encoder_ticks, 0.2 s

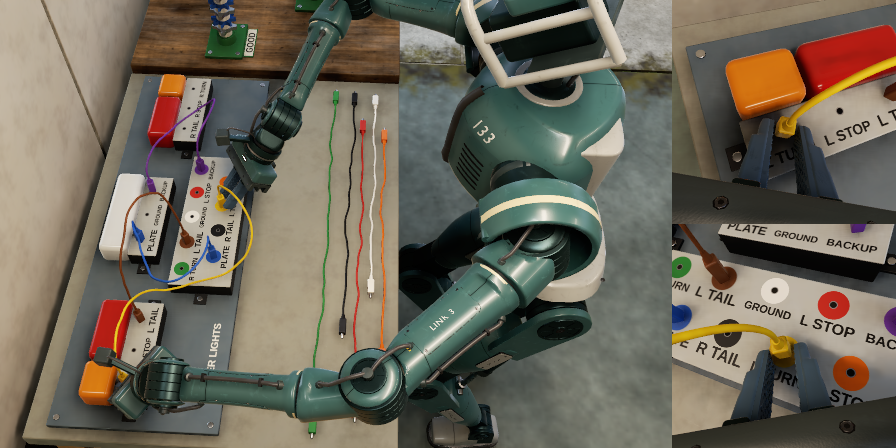R joints 85 28 -105 95 51 -46 56, 566 -36 64, 54 31 -78, 49 -87 0, 19. L joints 76 45 -87 52 106 -45 -33, 681 354 64, 53 -30 -79, -50 -86 0, 20. Torso joints 373. Base. Camera 314 802 1214, 2 -56 -83, -100 -5 0
3015,2370,849,3130,2631,1525,2688,19,2909,2558,1061,2637,3254,1541,1670,20,373,0,0,2048

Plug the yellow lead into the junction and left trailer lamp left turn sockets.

3016,2369,850,3128,2637,1524,2684,23,2909,2556,1061,2633,3254,1540,1669,23,373,0,0,2048
